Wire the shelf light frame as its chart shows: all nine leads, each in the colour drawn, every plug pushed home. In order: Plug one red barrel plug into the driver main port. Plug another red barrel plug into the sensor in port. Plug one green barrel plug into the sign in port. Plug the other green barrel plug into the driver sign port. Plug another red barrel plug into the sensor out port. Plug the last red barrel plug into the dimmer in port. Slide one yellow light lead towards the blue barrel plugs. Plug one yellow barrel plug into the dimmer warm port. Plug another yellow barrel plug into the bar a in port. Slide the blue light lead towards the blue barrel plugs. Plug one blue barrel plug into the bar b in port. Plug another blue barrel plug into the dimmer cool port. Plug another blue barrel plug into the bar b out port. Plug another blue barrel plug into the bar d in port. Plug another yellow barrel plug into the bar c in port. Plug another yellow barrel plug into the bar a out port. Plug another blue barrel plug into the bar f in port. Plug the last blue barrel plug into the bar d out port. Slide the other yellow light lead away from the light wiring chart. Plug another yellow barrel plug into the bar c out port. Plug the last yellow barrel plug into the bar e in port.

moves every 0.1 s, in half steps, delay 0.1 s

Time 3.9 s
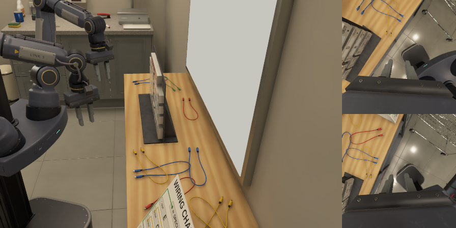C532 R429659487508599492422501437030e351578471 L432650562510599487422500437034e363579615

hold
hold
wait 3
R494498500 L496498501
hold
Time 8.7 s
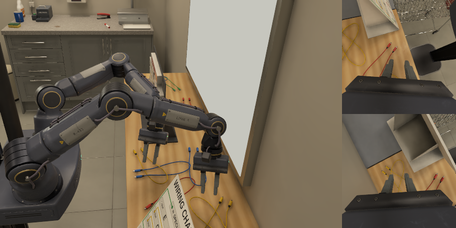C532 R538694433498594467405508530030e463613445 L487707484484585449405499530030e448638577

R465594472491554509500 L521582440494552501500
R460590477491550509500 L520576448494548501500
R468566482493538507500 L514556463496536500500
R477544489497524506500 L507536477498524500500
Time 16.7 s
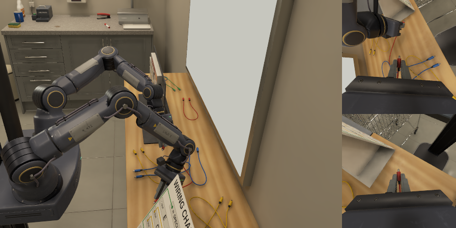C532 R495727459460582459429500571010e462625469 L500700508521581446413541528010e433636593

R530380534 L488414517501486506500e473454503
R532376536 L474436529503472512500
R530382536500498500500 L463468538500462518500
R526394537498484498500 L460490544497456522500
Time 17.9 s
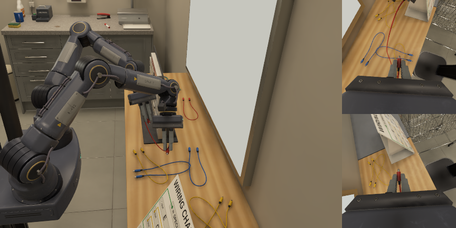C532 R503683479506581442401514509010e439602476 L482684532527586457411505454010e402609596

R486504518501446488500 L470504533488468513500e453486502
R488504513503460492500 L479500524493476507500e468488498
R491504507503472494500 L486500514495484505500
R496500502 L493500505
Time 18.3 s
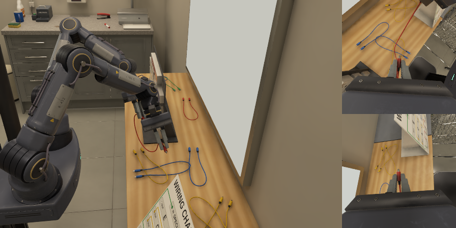C532 R501684483535580451407523471010e428594473 L475684539530586458425493434010e393606596

hold
R498498498500500500500 L498498498
hold
hold
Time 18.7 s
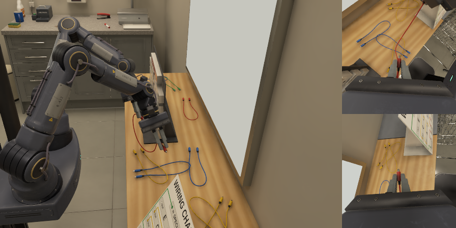C532 R500685483538580453409524466010e426592473 L475685540530585458427492432010e391605596

hold
hold
hold
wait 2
B500501500
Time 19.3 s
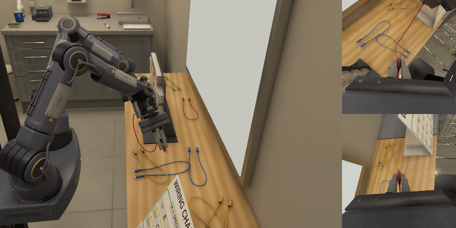C532 R500684483538580453409524466010e426592473 L475685540530585458427492432010e391605596

B498507500
B496515500
B494524500
B492532500
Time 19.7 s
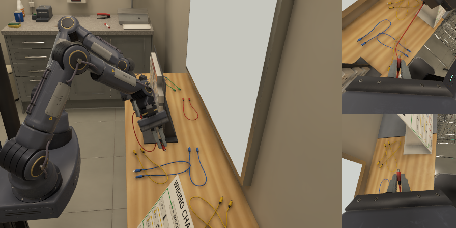C532 R499685487538580453409524466010e425592476 L473684544530586458427492432010e390605599

B489540500
R498498502 B487546501
B486553501
B485558500
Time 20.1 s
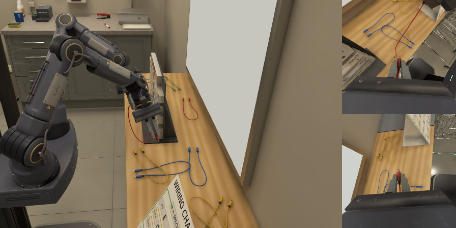C532 R492684505538580453409524466010e418592491 L466684561530586458427492432010e383605615

B484561500
B483564500
B482568500
B481569501
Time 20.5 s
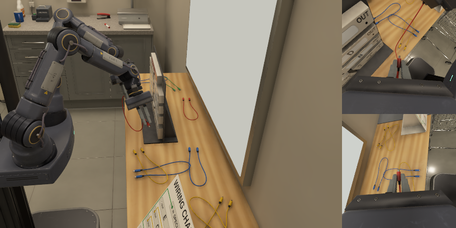C532 R481685530538580453409524466010e408592516 L455685587530585458427492432010e373605640

B481569501
B482567500
B482567500
B484561500
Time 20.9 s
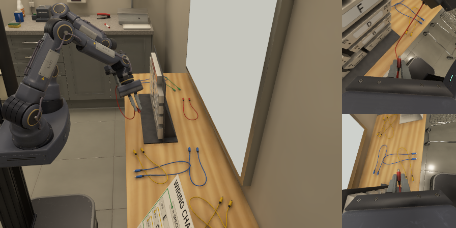C532 R469684559539580453409524466010e397592545 L443685615530585458427492432010e361605668

B485558500
B486553501
B487547501
B490539500
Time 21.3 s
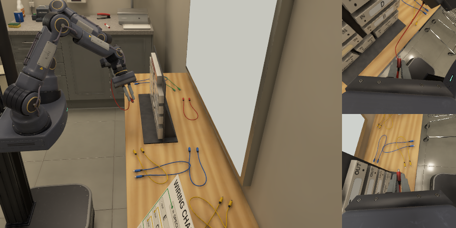C532 R460684582539579453409524466010e387592568 L434685639530585458427492432010e352605692

L499498494 B492532500
B494523500
B496515500
hold
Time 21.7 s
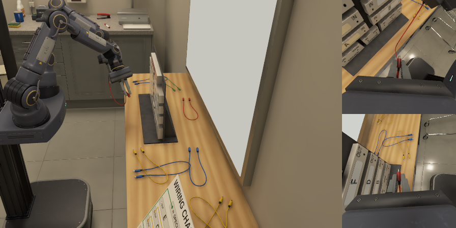C532 R455685593539579453409524466010e381592582 L429685650530585458427492432010e346605705

hold
hold
hold
hold
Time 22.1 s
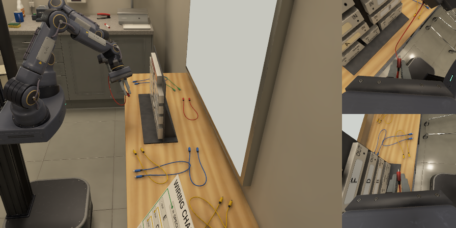C532 R455685594539580453409524466010e381592583 L429685651530586458427492432010e345605707

hold
hold
hold
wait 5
R498510514500490498500 L505510505498492502500
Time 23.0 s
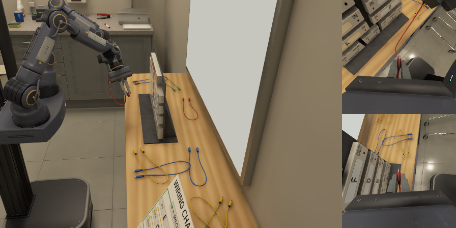C532 R455684594539580453409524466010e381592583 L429685651530585458427492432010e345605707

R500522530502478496500 L514524514493484505500
R503538553505462493500 L527540524489472507500
R505550569505450491500 L536552533485462508500
R506558579507444489500 L542560537483456508500
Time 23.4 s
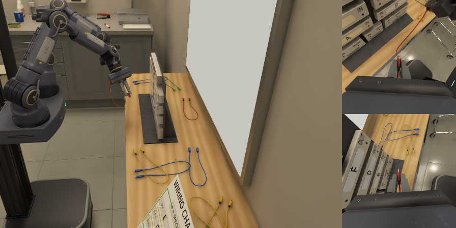C532 R455689601547579461416527453010e379593586 L432690654532584457436486424010e348608708

R508560582509442489500 L543564540481454508500
R508560582511440491500 L543566540481454506500
R505562585511438493500 L545568542479452503500
R506560583513442494500 L545566542480452501500
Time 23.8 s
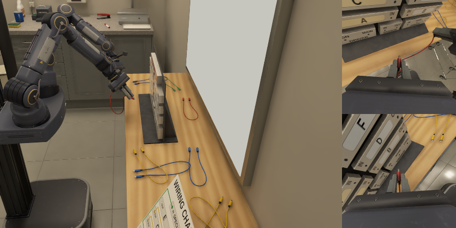C532 R457701616563576485441535427010e376599595 L440702662540581457461473412010e355616712

R503562585513440496500 L545566542480452501500
R504560581512440498500 L546562538480456500500
R508558584512442498500e448646594 L546560532482460498500
R516552579512450498500 L550552520488470497500
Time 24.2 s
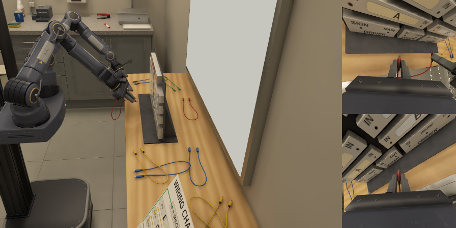C532 R458716637563574524483543412010e366618614 L452718672555574462497456410010e361627716

R528550570510456497500 L557544511492480497500
R544542550508472499500e558564503 L554532501496490500500
R550534534e557548495 L545522494
R544520522502496498500 L535512492
